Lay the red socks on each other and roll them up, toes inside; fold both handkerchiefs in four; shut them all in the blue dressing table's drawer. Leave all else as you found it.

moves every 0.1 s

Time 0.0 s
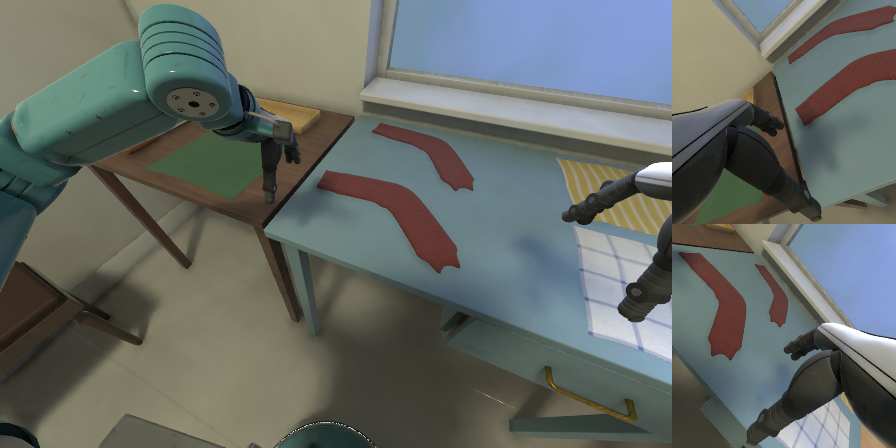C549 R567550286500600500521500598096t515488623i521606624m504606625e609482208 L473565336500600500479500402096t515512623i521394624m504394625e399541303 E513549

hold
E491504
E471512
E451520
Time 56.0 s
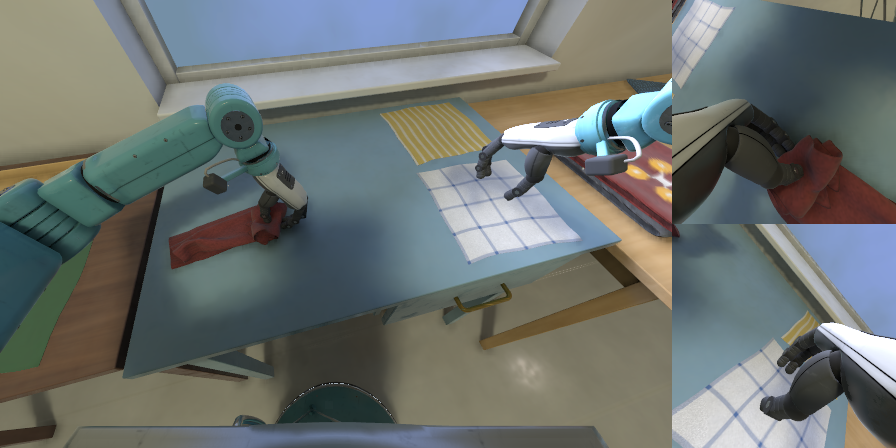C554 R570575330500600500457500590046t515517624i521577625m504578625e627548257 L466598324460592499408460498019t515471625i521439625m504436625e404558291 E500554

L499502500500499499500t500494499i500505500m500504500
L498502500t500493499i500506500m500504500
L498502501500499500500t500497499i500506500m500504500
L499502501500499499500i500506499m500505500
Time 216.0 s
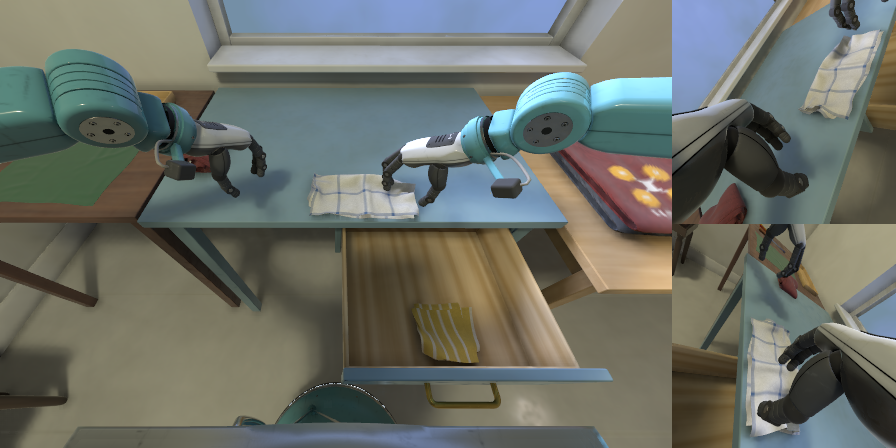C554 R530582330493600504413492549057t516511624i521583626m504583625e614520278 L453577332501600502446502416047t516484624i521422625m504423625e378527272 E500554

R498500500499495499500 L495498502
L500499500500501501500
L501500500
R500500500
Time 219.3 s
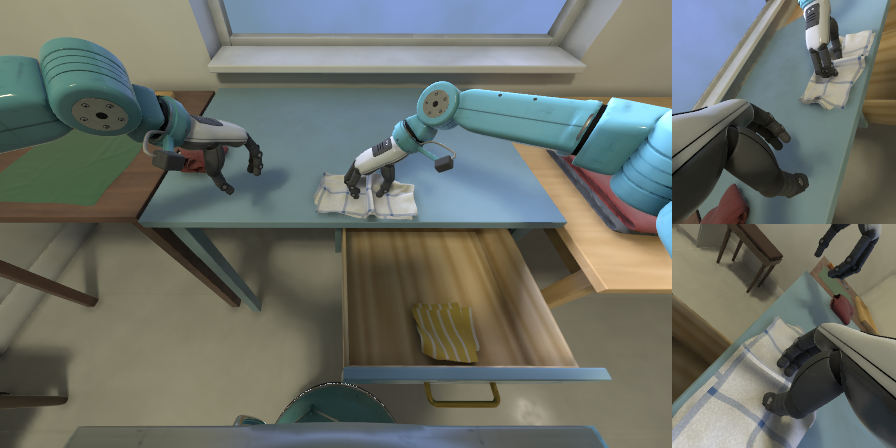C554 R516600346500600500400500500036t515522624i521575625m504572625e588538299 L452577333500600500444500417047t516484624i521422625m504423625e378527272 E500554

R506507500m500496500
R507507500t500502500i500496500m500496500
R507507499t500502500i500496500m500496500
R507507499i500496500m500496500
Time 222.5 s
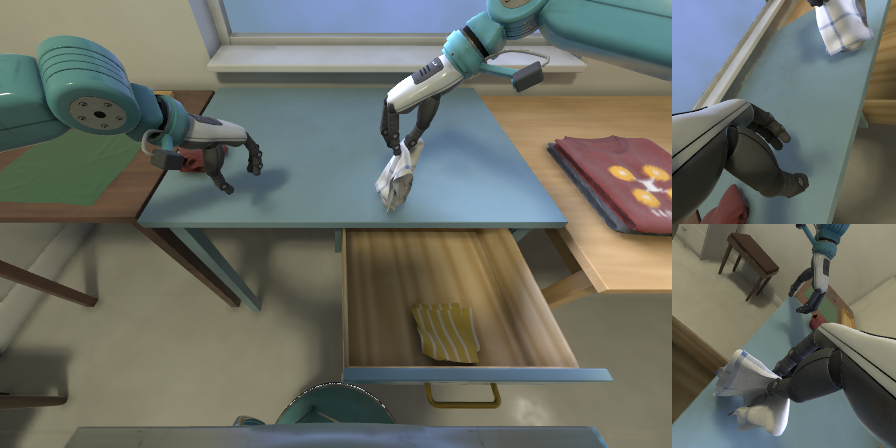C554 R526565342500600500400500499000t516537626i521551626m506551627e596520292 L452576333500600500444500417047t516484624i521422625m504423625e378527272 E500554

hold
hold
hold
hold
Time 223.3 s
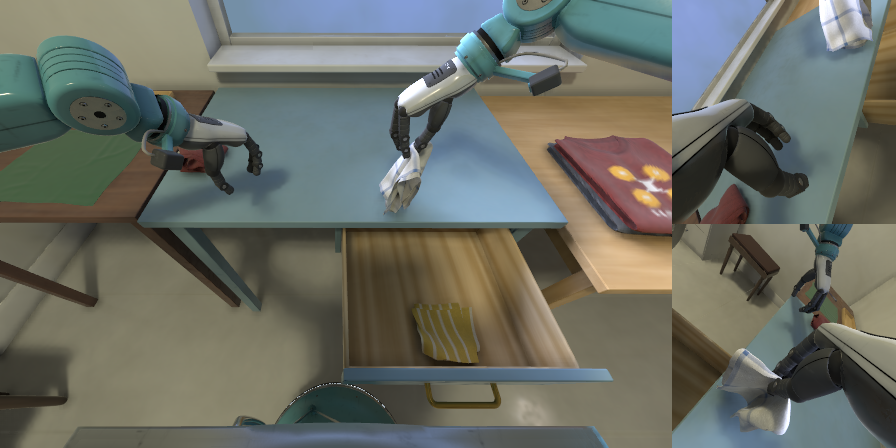C554 R531565340500600501400500499000t516537626i521552626m506551627e600521290 L452576333500600500444500417047t516484624i521422625m504423625e378527272 E500554

R527501486
R529501485e523502481
R531501484e523501479
R532500483e523501477
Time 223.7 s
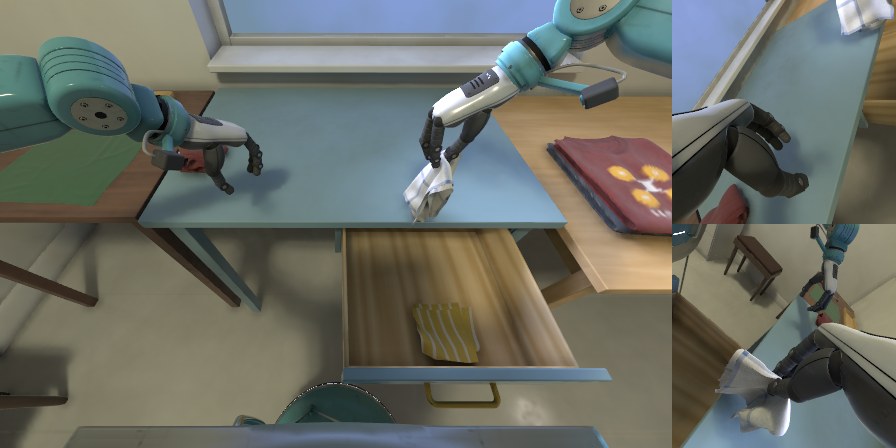C554 R543566333500600501400500499000t516537626i521552626m506551627e610522283 L452576333500600500444500417047t516484624i521422625m504423625e378527272 E500554

R533501482e522504477
R535501482e522506475
R537501481e521505473
R539500480
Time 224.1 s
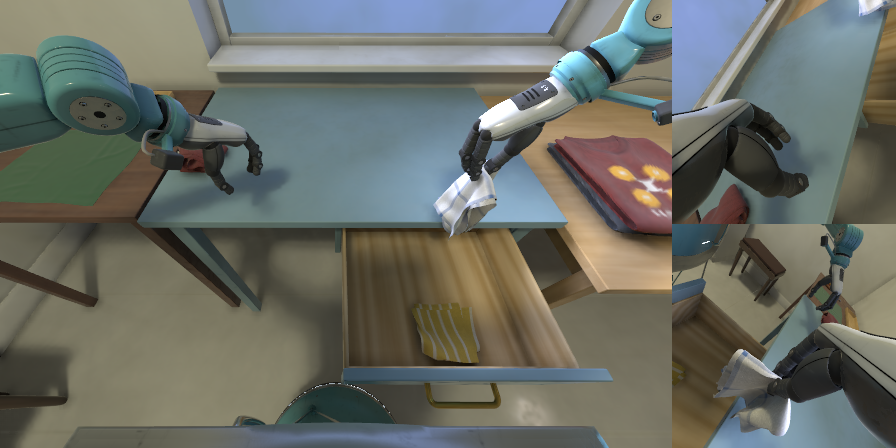C554 R558566326500600501400500499000t516537626i521552626m506551627e620524272 L452576333500600500444500417047t516484624i521422625m504423625e378527272 E500554

R540500479
R542501478
R543502478
R544503477
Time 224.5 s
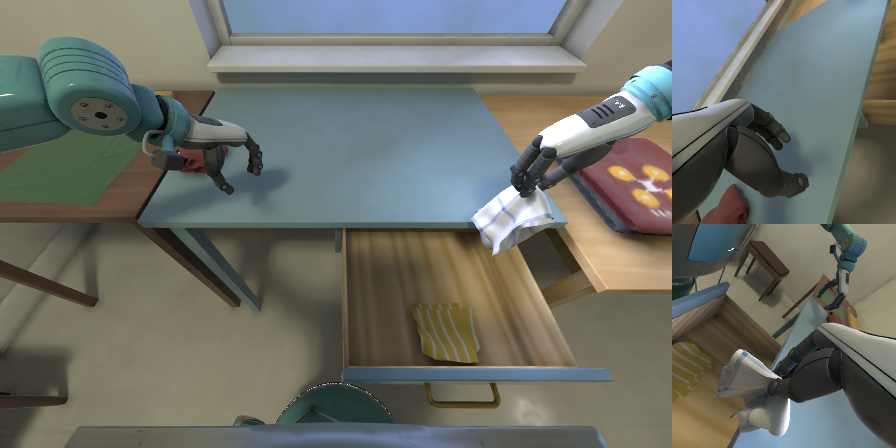C554 R576566317500600501400500499000t516537626i521552626m506551627e628528258 L452577333500600500444500417047t516484624i521422625m504423625e378527272 E500554

R544508478
R537522483
R529536490
R520545496
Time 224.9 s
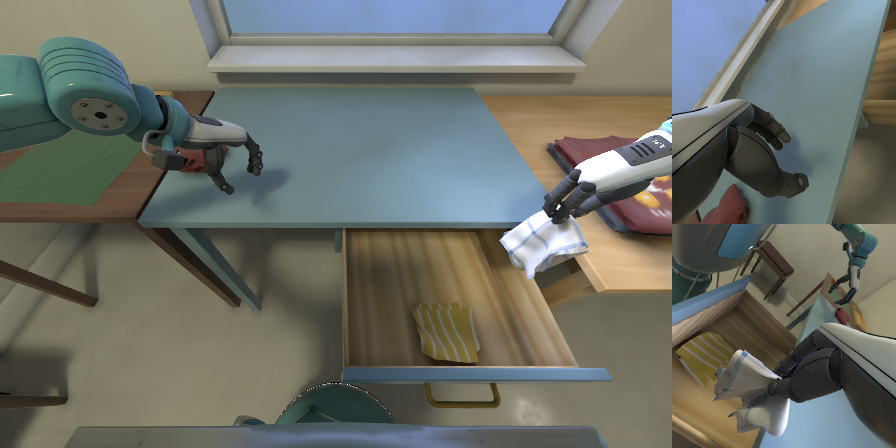C554 R590577311500600500400500499000t516537626i521552626m506551627e632532247 L452576333500600500444500417047t516484624i521422625m504423625e378527272 E500554

R514547499
R508545501
R505543502
R502541504500500500500e498503510
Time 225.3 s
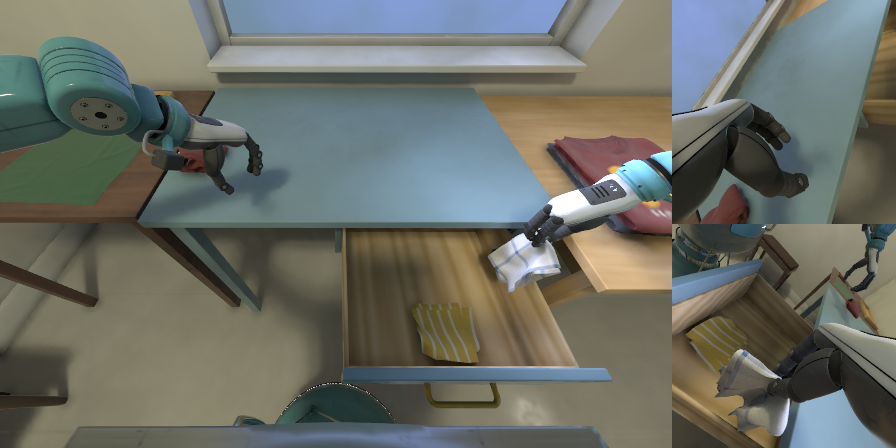C554 R594596311500600500400500499000t516537626i521552626m506551627e632535247 L452576333500600500444500417047t516484624i521422625m504423625e378527272 E500554

R501539504
R501535505
R500533504
R498530504
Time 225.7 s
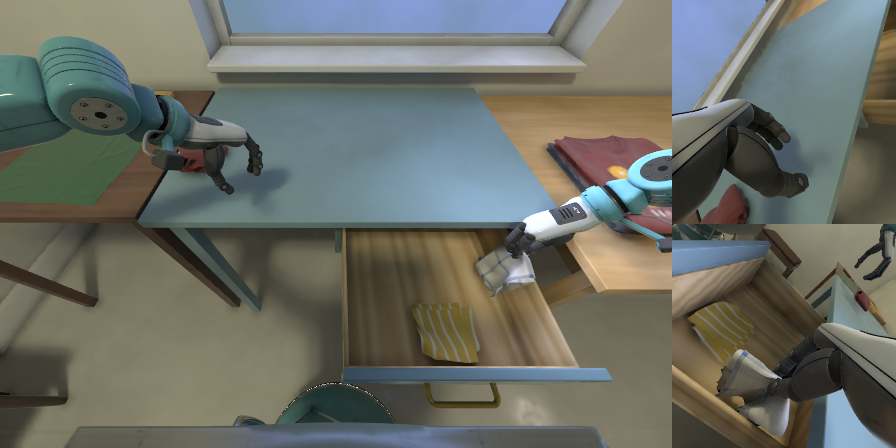C554 R594611313500600500400500499000t516537626i521552626m506551627e630537252 L452576333500600500444500417047t516484624i521422625m504423625e378527272 E500554

R496528503
R489523501500500498500
R481518500500500497500
R473512500500500495500
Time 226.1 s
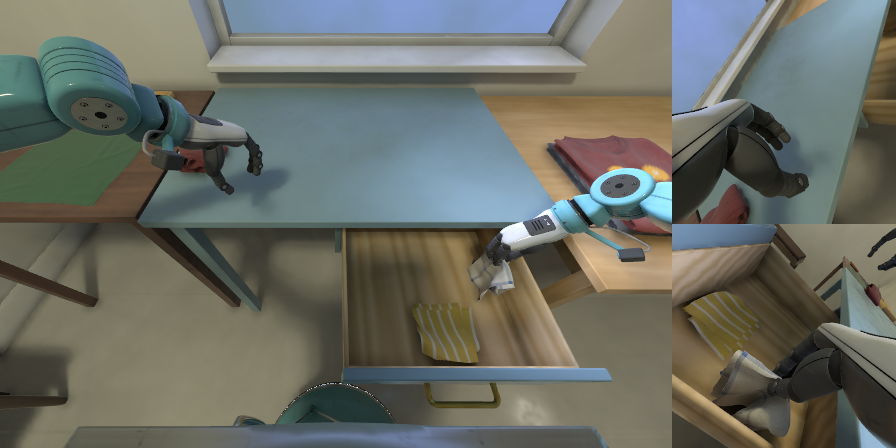C554 R588620314503600500400503499000t516537626i521552626m506551627e629540256 L452576333500600500444500417047t516484624i521422625m504423625e378527272 E500554

R470509500500500494500e495498513
R467508501501500493500e493497517
R465509500501500493500
R464512500500500492500
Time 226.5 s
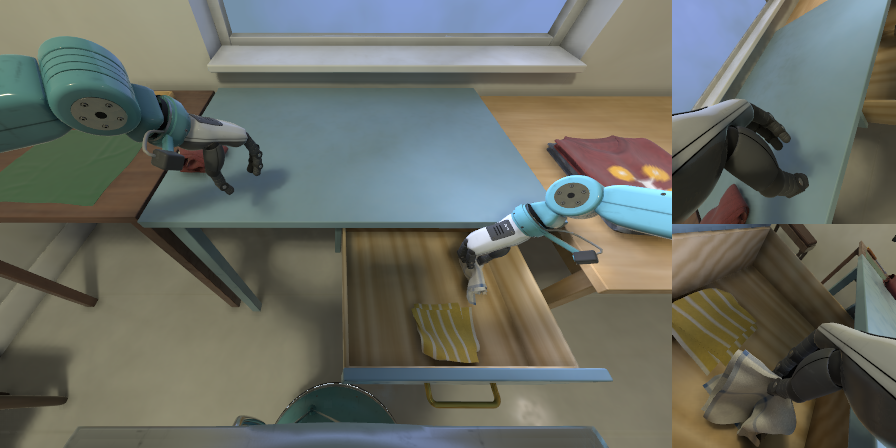C554 R575624314513599500401513499000t516537626i521552626m506551627e626540263 L452576333500600500444500417047t516484624i521422625m504423625e378527272 E500554

R465515500500500491500
R467519500500500490500
R468521500500500490500e477501533
R471523500500500491500
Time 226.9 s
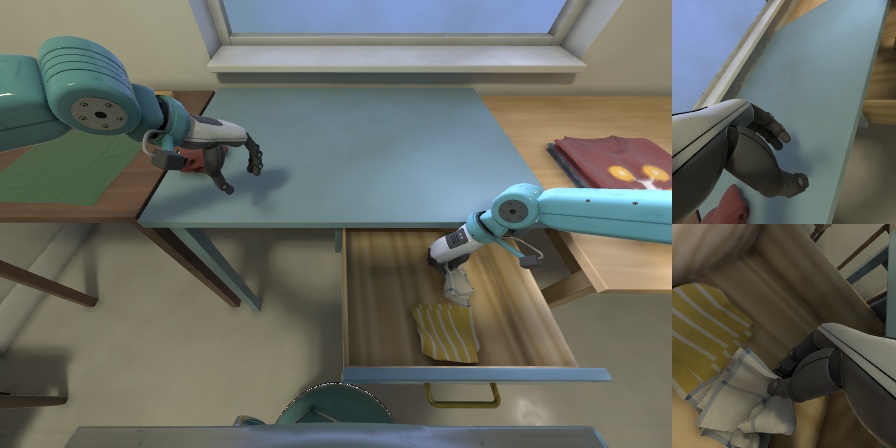C554 R561632313527596500404527499000t516537626i521552626m506551627e618541275 L452576333500600500444500417047t516484624i521422625m504423625e378527272 E500554

R474523500501500491500
R478523499500500492500
R480521500500500493500
R482520500500500493500
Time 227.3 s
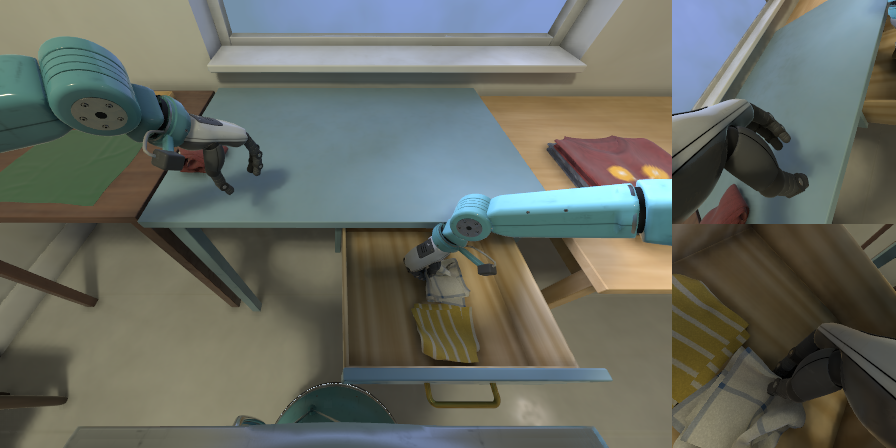C554 R553641313538592500408538499000t516537626i521552626m506551627e607544286 L452577333500600500444500417047t516484624i521422625m504423625e378527272 E500554

R485517500501500494500
R491510500
R497504500500500499500
hold
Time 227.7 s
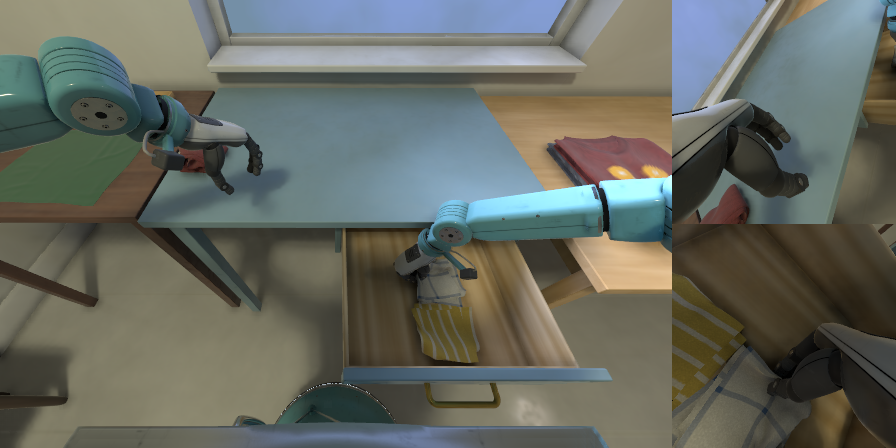C554 R550645313542591500409542499000t516537626i521551626m506551627e601547290 L452576333500600500444500417047t516484624i521422625m504423625e378527272 E500554

hold
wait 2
Re503506497
Re508516491
Re510523486
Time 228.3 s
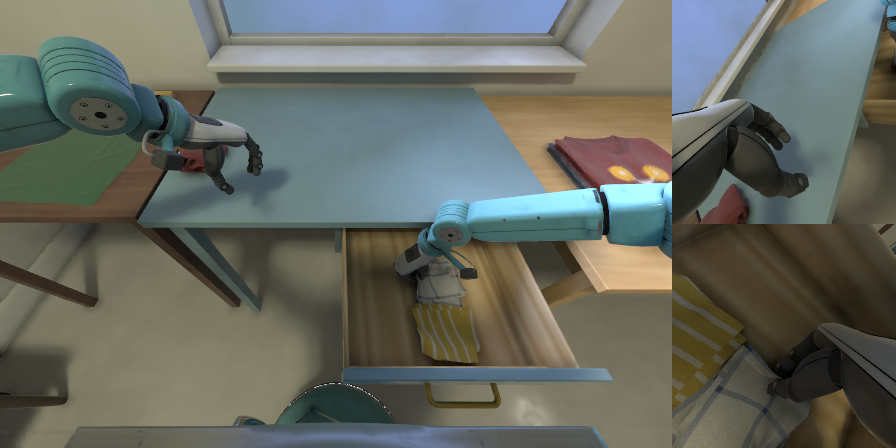C554 R550644313542591500409542499000t516537626i521551626m506551627e603549288 L452576333500600500444500417047t516484624i521422625m504423625e378527272 E500554

Re509525484
Re507526484
Re506526485
Re504525485
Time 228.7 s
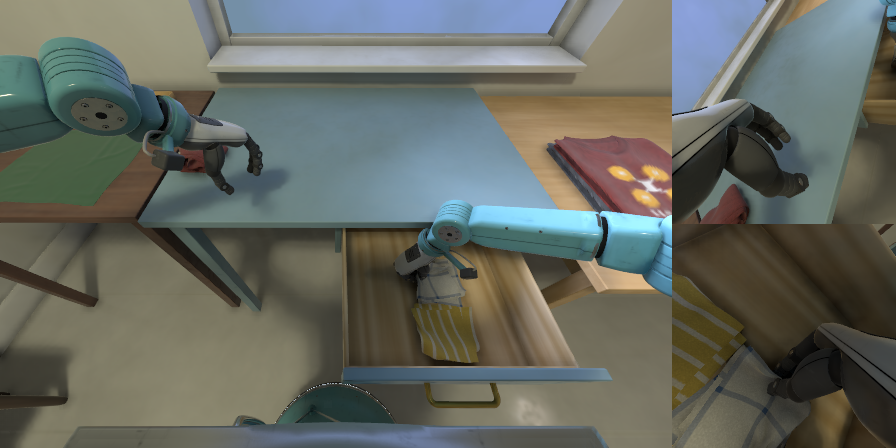C554 R550645313542591500409542499000t516537626i521551626m506551627e606560282 L452576333500600500444500417047t516484624i521422625m504423625e378527272 E500554

Re501525485
Re499524484
Re498525484
Re496525485
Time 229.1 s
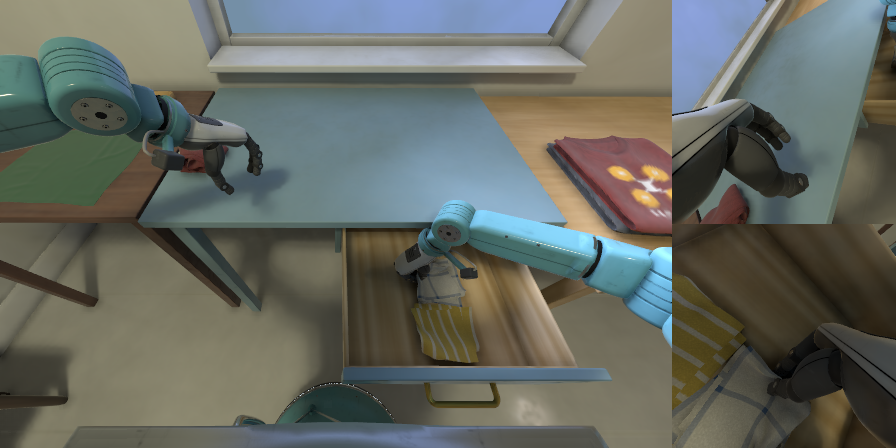C554 R550645313542591500409542499000t516537626i521551626m506551627e606570276 L452577333500600500444500417047t516484624i521422625m504423625e378527272 E500554

Re495525485
Re492525485
Re490525484
Re488525484
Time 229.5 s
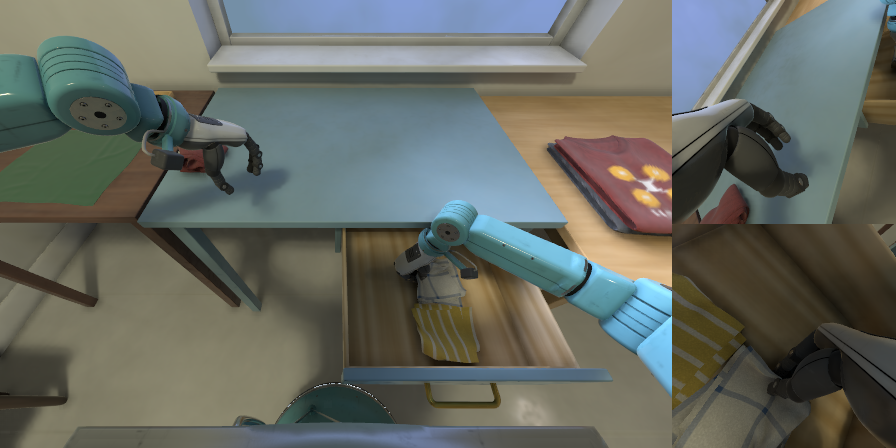C554 R550645313542591500409542499000t516537626i521551626m506551627e603581269 L452576333500600500444500417047t516484624i521422625m504423625e378527272 E500554

Re486525484
Rt503535484i498479490m500486492e486522486 L499501500t500504500i500495500m500495500
Rt502524490i499488494m499493494 L497500502501501500500t500510500i500490500m500489500
Rt500506496i500502498m500504497 L495500504501503501500t500515500i500485500m500484500
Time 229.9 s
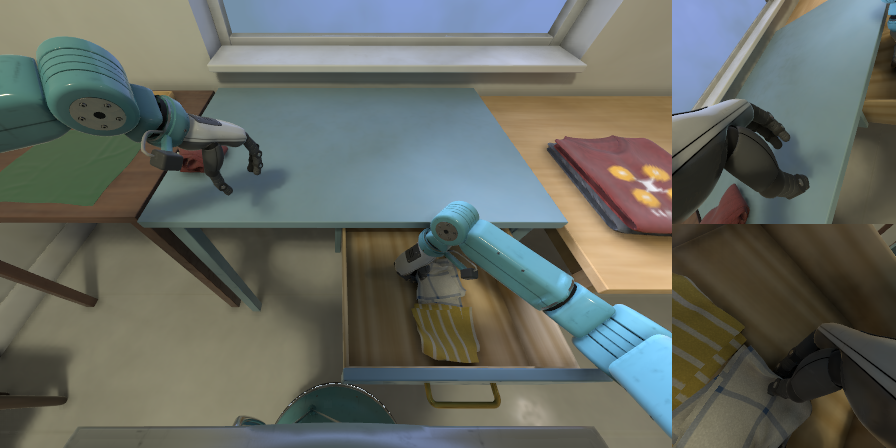C554 R550645313542591500409542499000t515537626i521552626m502550627e598589264 L452576333500600501443500418055t515488624i521418625m504418625e377527272 E500554

R500499500t500496499i500512501m502510499 L495501505501503501500t500518500i500485500m500482500
Rt499493499i499509499m501511499 L495501505502503501500t500517500i500486500m500482500
R499499500t499492500i500508500m500509500 L494501505502503501500t500514499i500489500m500486500
R498498500t500496500i500502499m500504500 L493501506502503502500
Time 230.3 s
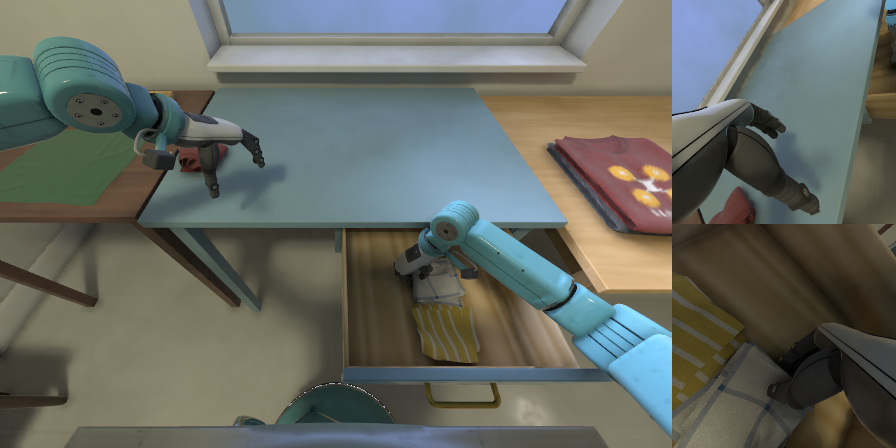C554 R550644313542591500409542499013t515533624i521562625m504561625e598589264 L449577335498600503440501420096t515509624i521399625m504396626e377527271 E500554

R496493500m500500501 L493501506502504502500i500496499
R495486500i500499500m500499500 L493501506502504501500
R494480499500500501500 L492501506502504501500
R496476496500500503500 L492501507503504502500
